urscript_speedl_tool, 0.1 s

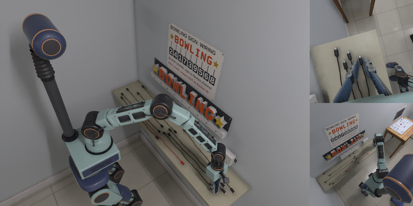R 331 1181 589, 9 99 -14, -83 0 -56, 22. Base. Camera 1205, 0 68 73, 100 -1 0

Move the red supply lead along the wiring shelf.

speedl(in_tool([0.003, 0.002, -0.020, 0.00, 0.00, 0.00]), a=5)
rq_move(214)
set_base([0.000, 0.000, 0.00])
